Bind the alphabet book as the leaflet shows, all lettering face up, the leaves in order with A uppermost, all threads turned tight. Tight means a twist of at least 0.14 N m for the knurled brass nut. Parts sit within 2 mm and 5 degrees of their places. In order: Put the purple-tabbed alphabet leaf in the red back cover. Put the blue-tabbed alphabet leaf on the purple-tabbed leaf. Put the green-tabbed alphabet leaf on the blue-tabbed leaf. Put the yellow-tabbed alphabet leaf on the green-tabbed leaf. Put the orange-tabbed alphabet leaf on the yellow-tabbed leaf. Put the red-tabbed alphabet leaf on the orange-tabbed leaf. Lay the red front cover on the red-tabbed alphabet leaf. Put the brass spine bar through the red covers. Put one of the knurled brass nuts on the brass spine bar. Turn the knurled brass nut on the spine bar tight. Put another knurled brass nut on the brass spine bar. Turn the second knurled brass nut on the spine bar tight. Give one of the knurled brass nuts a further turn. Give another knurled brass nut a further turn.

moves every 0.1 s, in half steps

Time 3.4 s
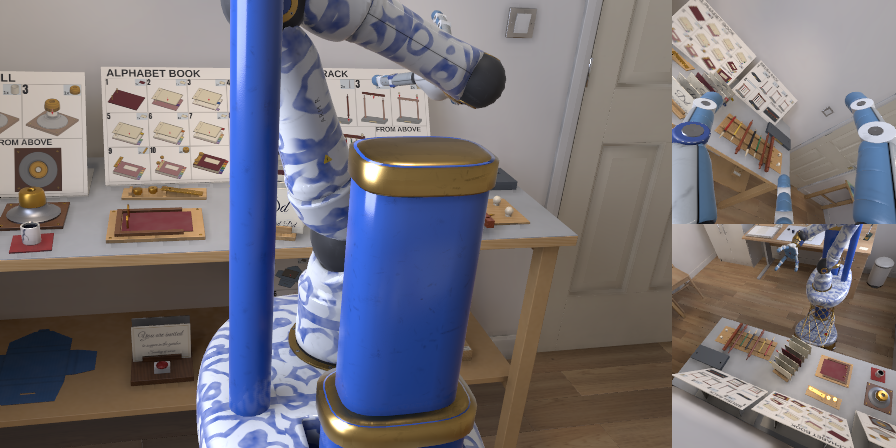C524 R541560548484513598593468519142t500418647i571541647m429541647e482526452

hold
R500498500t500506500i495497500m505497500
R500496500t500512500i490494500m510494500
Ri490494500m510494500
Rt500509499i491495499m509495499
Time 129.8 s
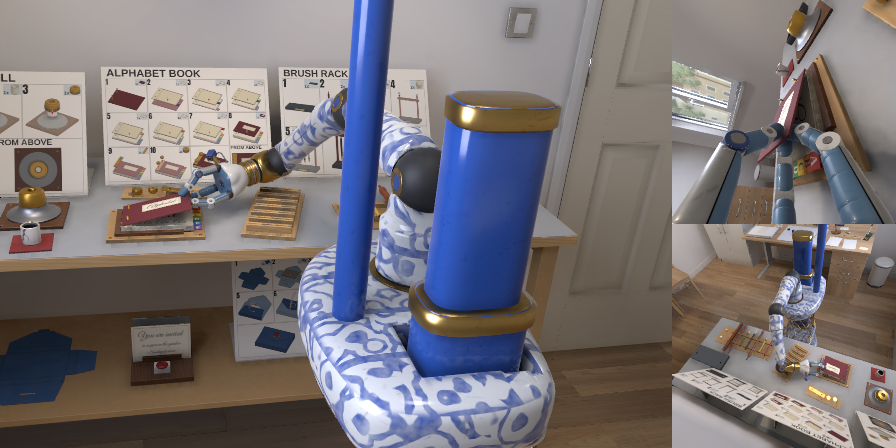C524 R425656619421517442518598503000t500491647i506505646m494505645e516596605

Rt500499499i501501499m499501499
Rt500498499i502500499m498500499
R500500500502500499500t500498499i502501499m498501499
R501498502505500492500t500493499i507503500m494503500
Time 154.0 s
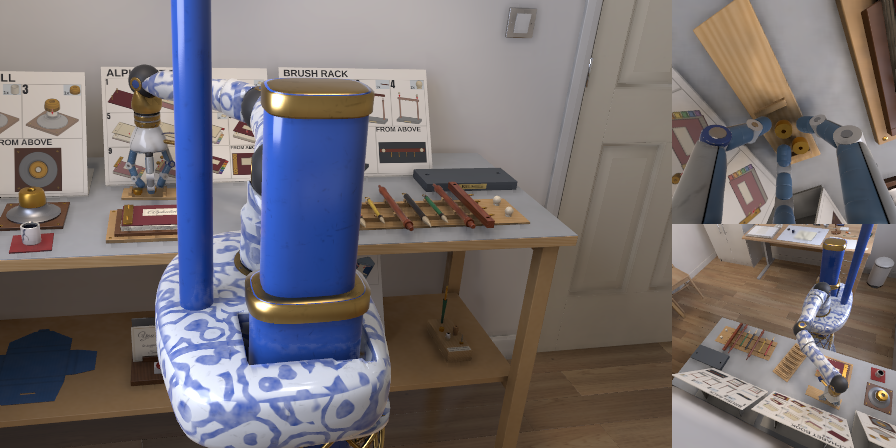C524 R398663650500600500428500431034t500475646i522512647m478512647e469601610

R500508500
R500508500
hold
R502504499
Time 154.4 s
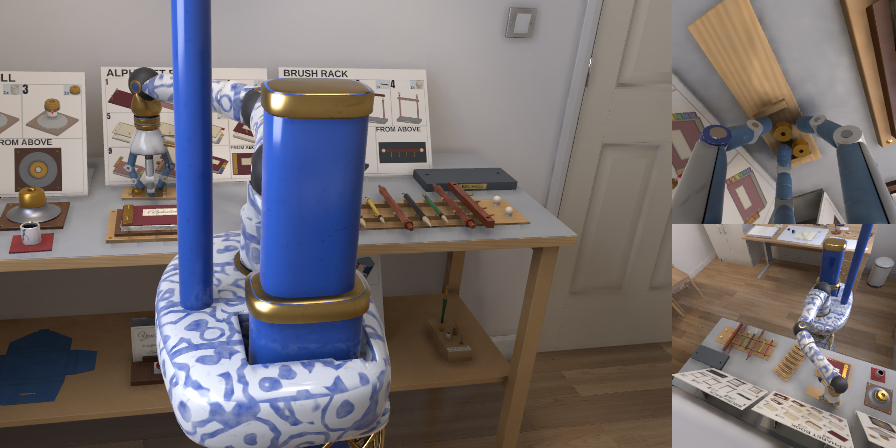C524 R398664650500600500428500431034t500476646i522512647m478512647e468601610

R502502499t500502501i497499500m503498500
Rt500504501i495498500m505497500
hold
Rt500506500i495497500m505497500
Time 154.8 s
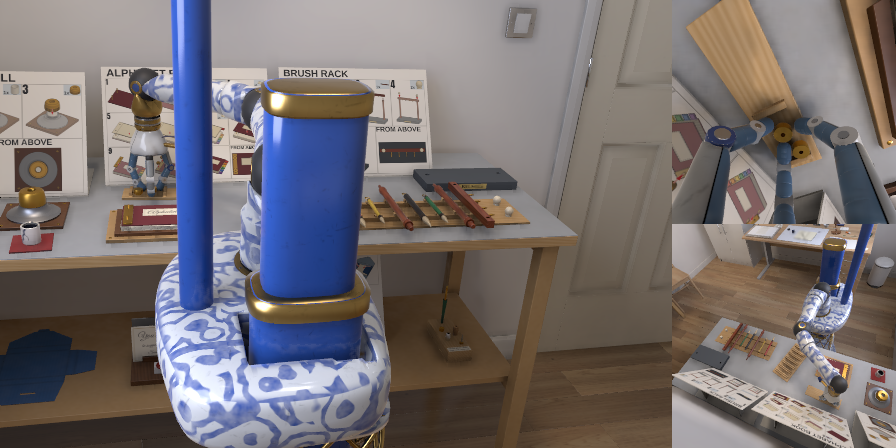C524 R399665650500600500428500431026t500479647i518511647m482510647e469601610

Rt500506500i495497500m505497500
Rt500506500m505497500
Rt500501500i499499500m505497500
Rt500504498i496497498m504498498
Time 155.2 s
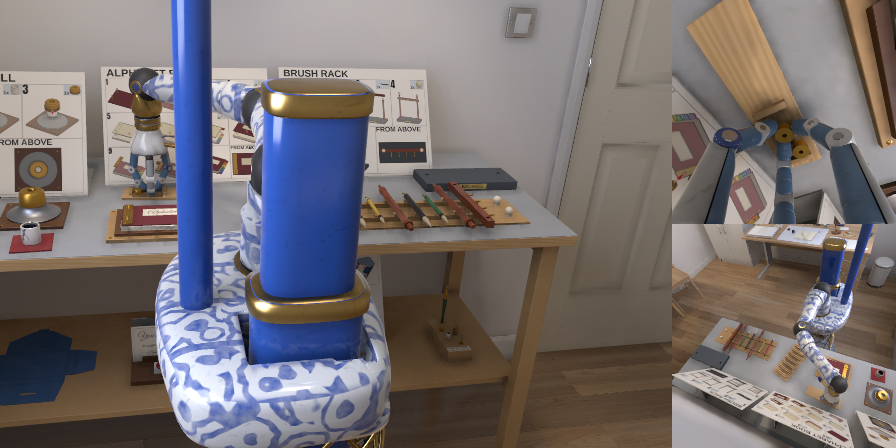C524 R399664650500600500428500431019t500483648i516509647m486508648e469601610

Rt500509495i489494494m510495494
Rt500514493i484491491m514492491
Rt500511495i487492493m511493493
Rt500510496m510493494
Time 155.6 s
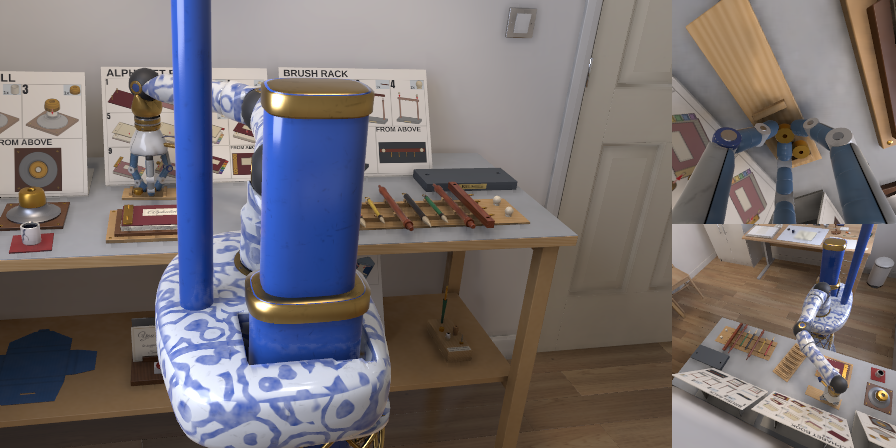C524 R398665650500600500428500431016t500484646i515509647m487508646e469601610

hold
hold
R500488500
R500476500500498500500e502494499
